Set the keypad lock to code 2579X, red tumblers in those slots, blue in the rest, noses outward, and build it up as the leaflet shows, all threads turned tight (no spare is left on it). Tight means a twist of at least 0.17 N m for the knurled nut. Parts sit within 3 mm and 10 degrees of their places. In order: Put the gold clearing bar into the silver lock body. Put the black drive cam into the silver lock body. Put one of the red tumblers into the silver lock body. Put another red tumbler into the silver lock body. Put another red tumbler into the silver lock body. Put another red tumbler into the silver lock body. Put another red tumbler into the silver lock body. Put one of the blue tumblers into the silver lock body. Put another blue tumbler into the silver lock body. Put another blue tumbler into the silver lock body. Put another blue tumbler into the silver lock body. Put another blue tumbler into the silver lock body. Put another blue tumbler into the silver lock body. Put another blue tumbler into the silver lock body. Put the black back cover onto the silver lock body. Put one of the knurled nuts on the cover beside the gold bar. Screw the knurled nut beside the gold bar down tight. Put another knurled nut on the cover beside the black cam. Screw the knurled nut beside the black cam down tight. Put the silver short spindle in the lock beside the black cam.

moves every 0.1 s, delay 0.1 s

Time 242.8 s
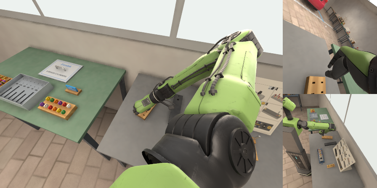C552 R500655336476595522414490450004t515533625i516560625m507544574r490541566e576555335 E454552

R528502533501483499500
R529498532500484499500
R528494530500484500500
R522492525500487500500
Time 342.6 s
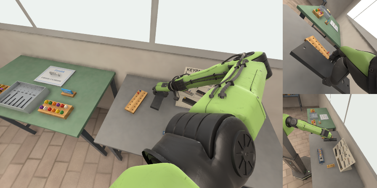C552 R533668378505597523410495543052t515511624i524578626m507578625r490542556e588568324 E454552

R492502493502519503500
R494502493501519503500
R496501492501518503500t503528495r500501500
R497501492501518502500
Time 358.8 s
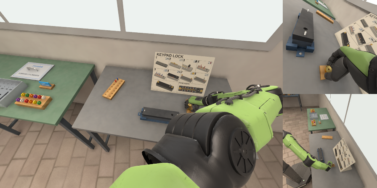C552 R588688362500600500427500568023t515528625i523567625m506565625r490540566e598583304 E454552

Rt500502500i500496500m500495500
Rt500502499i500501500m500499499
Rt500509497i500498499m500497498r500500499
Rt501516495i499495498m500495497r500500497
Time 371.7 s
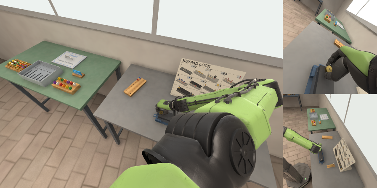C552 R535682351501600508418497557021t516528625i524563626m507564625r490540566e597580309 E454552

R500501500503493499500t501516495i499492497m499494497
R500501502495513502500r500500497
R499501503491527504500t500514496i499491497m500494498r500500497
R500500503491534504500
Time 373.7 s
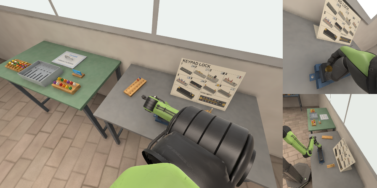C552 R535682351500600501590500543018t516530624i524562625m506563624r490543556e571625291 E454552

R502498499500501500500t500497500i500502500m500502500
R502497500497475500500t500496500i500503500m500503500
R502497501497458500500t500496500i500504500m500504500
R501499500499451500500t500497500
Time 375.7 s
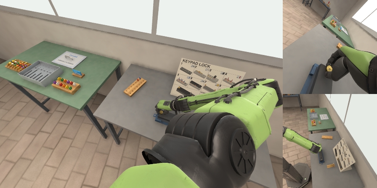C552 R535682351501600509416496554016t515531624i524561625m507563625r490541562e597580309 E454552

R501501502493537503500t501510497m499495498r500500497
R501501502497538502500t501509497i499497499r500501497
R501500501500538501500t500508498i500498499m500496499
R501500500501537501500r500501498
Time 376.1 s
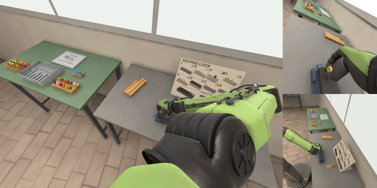C552 R535682351499600500454499589017t516530624i524561625m506562624r490541558e597584306 E454552

R501500500501536500500t500510497i499497499r500501498
R501500500500535500500i499496499m500495498
R501500500500535499500t500509498r500501499
R501500500499536499500m500494498
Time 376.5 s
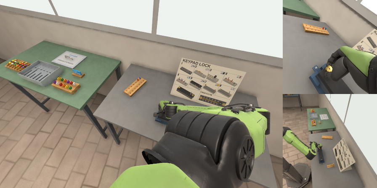C552 R535681351499600502505498600017t516530624i524562625m506563625r490542556e595598296 E454552

R501500500498537500500
R501500500498537500500
R502500500499538500500
R502500500499538500500t500507498i499497499m500496498
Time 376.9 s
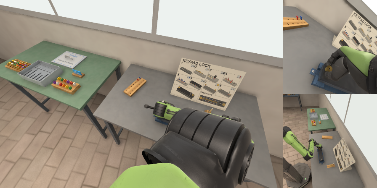C552 R535682351499600500555500584017t515531624i524562625m506563625r490543556e584615290 E454552

R502500499500538499500
R501500499501537499500t500505499i499498500m500497499
R501500499502534499500t500502500i500499500m500499500
R501500498503528499500t500499500i500501500m500501500
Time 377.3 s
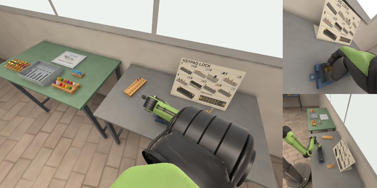C552 R535682351500600501591499543018t515530624i524562625m506563625r490543556e571625292 E454552

R501500498503517499500t500498500i500502500m500502500
Rt500497500i500503500m500503500
Rt500495500i500503499m500504500
Rt500494500i500505500m500505500r500498504
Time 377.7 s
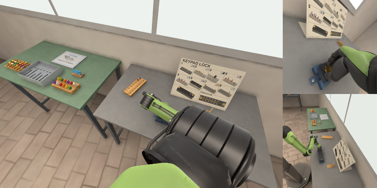C552 R535682351501600504597498523023t515528624i524565626m506566625r490543556e564627293 E454552

Rr500497506
R500499501499497500500t500498500r500498507
R501498502498484501500i499501500r500500506
R501497502497469501500t500501500r500500504
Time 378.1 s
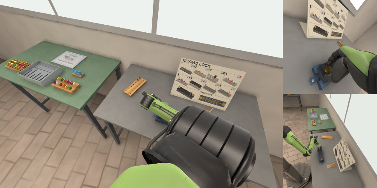C552 R535681351501600503596498527032t515523624i524570626m506570625r490540563e565627293 E454552

R502497501497457501500
R501499500498451500500
R499500500500449500500
R498500500501449500500
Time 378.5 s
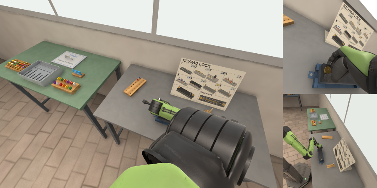C552 R536681351500600500562499579032t515524624i523570625m506570625r490540566e578619291 E454552

R499500500501452500500
R499500500501456501500
R500500500500457501500
R499501500499457501500t500504500i500496500m500496500
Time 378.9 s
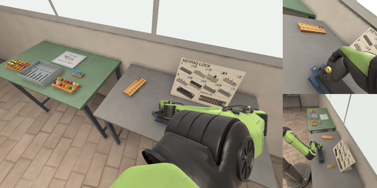C552 R535681352500600502498498600032t515524624i523570625m506570625r490540566e594600295 E454552

R498501500498457500500t500505500i500495500m500495500
R499501500500456499500i500495500m500495500
R499501499503456498500t500504500i500495500m500495500
R499501498507458498500t500502500i500499500m500499500
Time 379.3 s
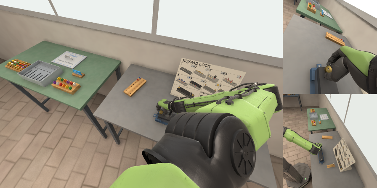C552 R535681351501600501445500584023t515527624i523565626m506566625r490540566e597583307 E454552

R499501498510463497500t500507498i500497499m500499499r500500499
R499501498510472496500t501512496i499494498m500496498r500500497
R500501500503493499500t501515495i499493497m499495497
R500500502495513503500t500515496i499491498m499493498r500500497
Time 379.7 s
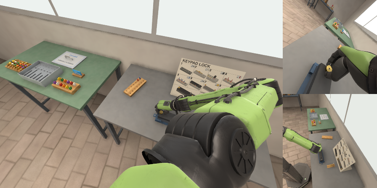C552 R535682351502599515409496542018t517531624i523564625m506563624r490540564e596580310 E454552

R500501502491527504500m500494498r500500497
R499500502490534504500i499491498
R500500502493537503500m500496499r500500497
R500501502497538502500t503513496i498493497m500497499
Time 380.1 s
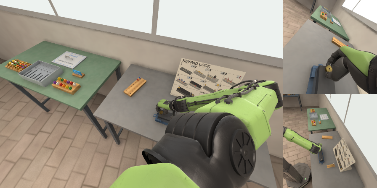C552 R535682351500600502433498574016t514531624i524563625m506561624r490540560e597581308 E454552

R500500501499537501500t503510497i498495498m500499500r500501497
R500500501500536501500
R500500501501535500500
R499500500501535499500r500501499
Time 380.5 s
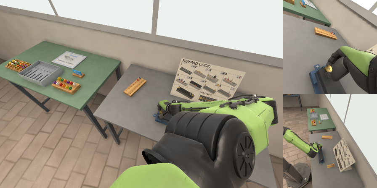C552 R535682351498600501480499598017t515530624i523563625m506562624r490541557e597591301 E454552

R499500501500535499500t503513496i499494498m500497499
R499500501499536500500r500501499
R500499501499536500500t503514496i499493498r500501499
R500499502499537500500m500497499
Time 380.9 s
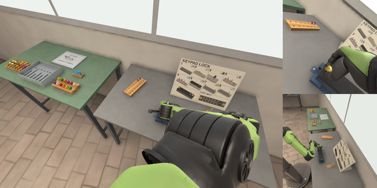C552 R535682351500600501531499595017t515531624i523563625m506561624r490542556e590607292 E454552

R500500502499538500500
R500500501500538500500
R500499501500538500500
R500500501501537499500t503510498i499495499m500498499
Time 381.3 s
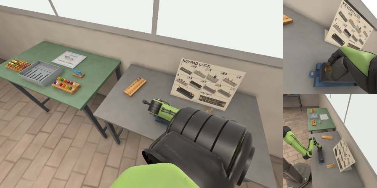C552 R535682351499600500576501565016t514531624i523563625m506561624r490543556e578620290 E454552

R501500501503534499500t501503500i500498500m500499500
R501499501503526499500t500499500i500501500m500501500
R501498501501502499500t500498500i500502500m500502500
R501497502498476500500t501497500i500504500m500503500
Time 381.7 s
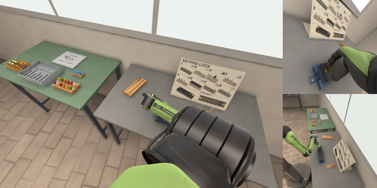C552 R535682351501600503596498529020t513529624i524564625m506562625r490543556e566627293 E454552

R502498502497458500500t501496500i500504500m500504500
R501499500498450500500t501496500i500504500m500506501r500498504
R500500499500448500500i500503500r500497506
R499500499501449500500i500502500r500498508
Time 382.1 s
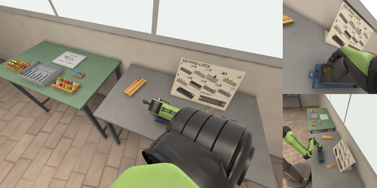C552 R536681351500600500562500579029t515524624i524568625m506568625r490541558e578620291 E454552

R498500500502452500500m500501500
R499500500501455501500m500501500r500500504
R499501500500457501500
R499501500499457501500t500505500i500496500m500496500
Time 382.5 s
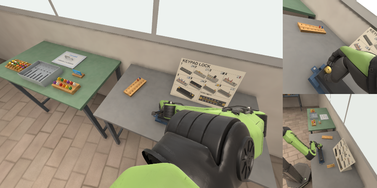C552 R535681351500600502498498600032t515523624i524570625m506570625r490540565e594601295 E454552

R499501500499456500500i500495500m500495500
R499500500499456499500t500505500i500495500m500495500
R499501499503456498500t500504500i500496500m500496500
R499501498507457498500t500504499i500498499m500498499
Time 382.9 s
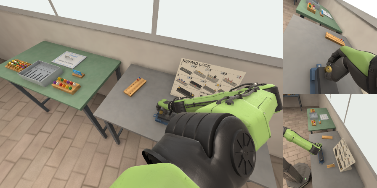C552 R535682351501600501439499579022t515528624i524565625m506565625r490540566e597583307 E454552

R499501497510463497500t501509497i499496498m500496498r500501498
R500501498510473496500t501515495i499494498m500494497r500500497
R500501500503493499500t500515495r500500497
R499500502495513502500i499493499m500494498r500500497
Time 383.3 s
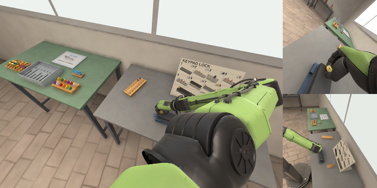C552 R535682351502599515410495543017t517531623i523563625m506563625r490540563e596580309 E454552

R499500503491527504500t499514496i499493498m499493497r500500497
R500501503491534504500r500500497
R500501503493537503500r500501497
R501500502496538502500
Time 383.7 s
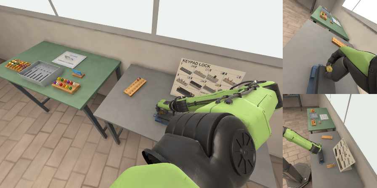C552 R535682351500600504428498569017t515530624i523562624m506562624r490540560e597581308 E454552

R501500502499537501500t501515496i499495499m500495499r500501498
R501500501501536501500
R501500500501535500500i499496499r500501498
R501500501501535499500
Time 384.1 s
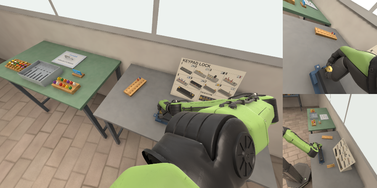C552 R535681351499600501479499598017t515530624i523562625m506562625r490542557e597590301 E454552

R501500501500536499500t501514496r500501499
R501500501499536499500t501513496
R501500501498537500500t501512496m500496498
R501500501498538501500t501512497i499497499
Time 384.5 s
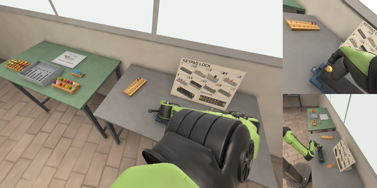C552 R535681351500600501530499595017t515530624i523562625m506562625r490543556e591607292 E454552

R502500501499538501500
R502500500499538500500i499496499
R501500500500538499500t501514496
R501500500501537499500t501510497i500497499m500497499
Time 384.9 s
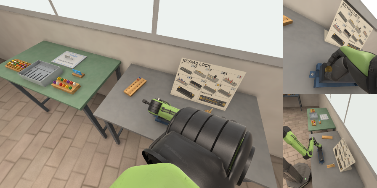C552 R535681351499600500576500565017t515530624i523562625m506562624r490543556e578620291 E454552

R501500499502533499500t500503500i500499500m500499500
R501500499503528499500t500499500i500501500m500501500
R501500499502517499500t500498500i500502500m500502500
R501500500501506500500t501497500i500503500m500503500
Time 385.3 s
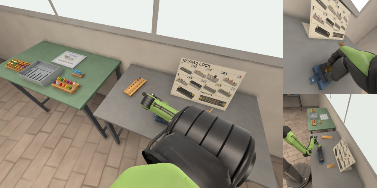C552 R535681351501600504597498525020t514528624i524563625m506564625r490543556e566627293 E454552

Rt501496500i500504500m500504500
Rt501496500i500505500m500504500r500498504
R500499500500500500500t500497500m500503500r500497506
R500499500500498500500m500502501r500498507
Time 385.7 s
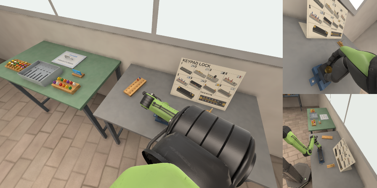C552 R535681351502600504597497523029t515524624i524568625m506568624r490541558e564627294 E454552

R500498501498484501500i500501501r500500506
R501498501496469501500i500501500m500501500r500500504
R502498500497457501500i500501500
R501499500498451500500
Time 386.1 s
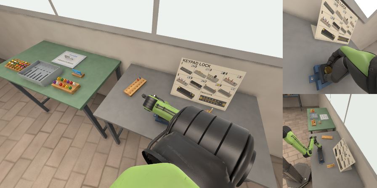C552 R536681351500600501586499551032t515523624i524570625m506570625r490540565e570625292 E454552

R499499500500448500500
R498500500501449500500
R499500499501452500500
R499500499501456501500
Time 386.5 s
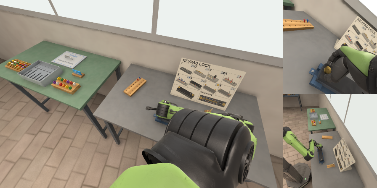C552 R535681352501600502529498596032t515523624i524570625m506570625r490540566e588611291 E454552

R499500500500458501500
R499501501499457501500t500505500i500496500m500497500
R499501501498456500500m500496500
R499501500499456499500t500505500i500495500m500496500
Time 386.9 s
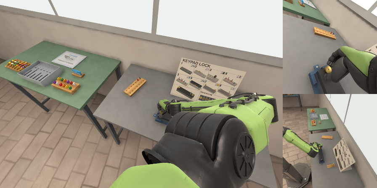C552 R535681352500600501467499594028t515525624i524568625m506568625r490540566e597590301 E454552

R499501499503456498500t500505500i500495500m500496500
R499501498507457498500t499500500m500496500
R499500497510463497500t500504499i500500499m500500499
R500501497510473497500t500510497i499497499m500498499r500501498
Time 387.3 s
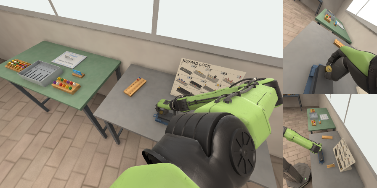C552 R535682351501600505422498562021t515528625i524564626m506564625r490540566e596580309 E454552

R500501499503493499500t501516495i499494498m500496498r500500497
R500501501495513502500i499494498m500494498r500500497
R499501503491527504500t500514496i499492498m500492498r500500497
R500500503491534505500t501514496r500500497
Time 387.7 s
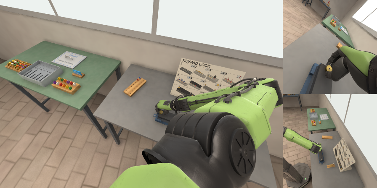C552 R535682351501600509416496555017t514532624i524563625m506563624r490540562e596580309 E454552

R500500502494537503500t503514496m500494498r500500497
R500500502497537502500i499494498r500501497
R500500501499537501500
R500500501500536501500t502514496i499495498m500496498r500501498
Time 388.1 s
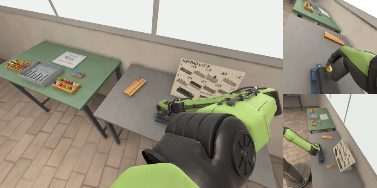C552 R535682351499600501455499589016t515531624i524562625m506562624r490541558e597585305 E454552

R500500501501535500500t502513496r500501498
R500500501500534499500i499495499m500497499
R500500501500535499500t501514496m500496499r500501499
R500500501499536499500t501515496
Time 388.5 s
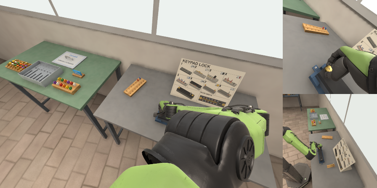C552 R535682351499600501504499600017t516531624i524562625m506562624r490542556e595599295 E454552

R501500501499537500500
R501500501499537500500t502513496
R501500501499537500500t502512496m500496498
R501500501500538500500t502511497i499496499m500497499
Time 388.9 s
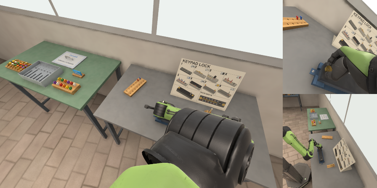C552 R535682351499600500555500584017t515531624i524562625m506562624r490543556e584615290 E454552

R501500501501538499500t502510497i499497499
R501500500501537499500t502508498i499498499m500498499
R501500500502534498500t501503500i500499500m500499500
R501500500503526499500t500499500i500501500m500501500
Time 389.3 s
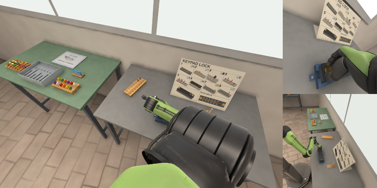C552 R535682351500600501590500543018t515530624i524563625m506563624r490543556e571625292 E454552

R502499500501501500500t500498500i500502500m500502500
R502497500498475500500t500497500i500503500m500503500
R502497501497458500500t500497500i500504500m500504500
R501499500498451500500t500496499i500505500m500504500r500498504
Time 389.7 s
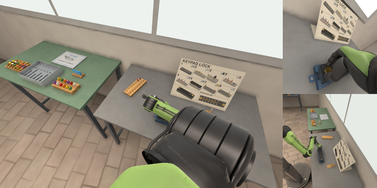C552 R536682351500600501586500551024t515526625i524565625m506565624r490543556e570625292 E454552

R499500500500448499500m500504500r500497506
R498500500501448499500t500498500i500503500m500503501r500498506
R498500499502452500500t500500501r500500505
R499500499501455501500r500500504
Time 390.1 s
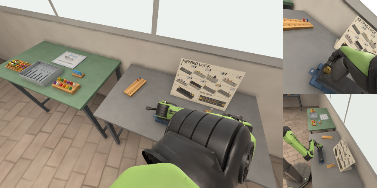C552 R536681352501600501530499595033t515523624i524570625m506570625r490540562e587612291 E454552

R499500499500456502500
R499501500499457501500t500505500i500497500m500496500
R499501501499457500500t500506499i500496500m500495500
R499501500500456499500t500506499i500496500m500495500
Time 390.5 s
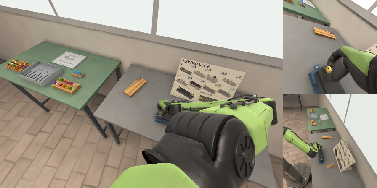C552 R535682351499600501467499595028t515526625i524569625m506568625r490540566e597591300 E454552

R499501499503455498500t500504500i500496500m500495500
R499501498507457497500t500499500i500496500
R499501498510463497500t500501500i499500500m500500499
R499501498510473496500t501507498i499499499m500498499r500500499
